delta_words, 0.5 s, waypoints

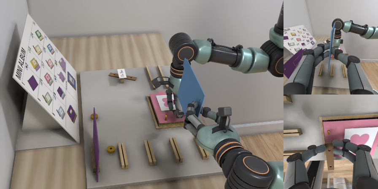R 132 695 865, 0 100 0, -18 0 98, 15, tips 0 -20 129, 12 12 132, -12 12 132. L 148 497 627, -25 9 96, 97 8 24, 0, tips 0 6 145, 12 -6 147, -12 -7 146. Base. Camera 1554, 2 59 81, 100 -3 0

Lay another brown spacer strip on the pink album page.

R left 40 near 6 tipleft 1 close 15t500509495i500494497m500494497 L left 1t500478487i500519490m500514494 B500500500
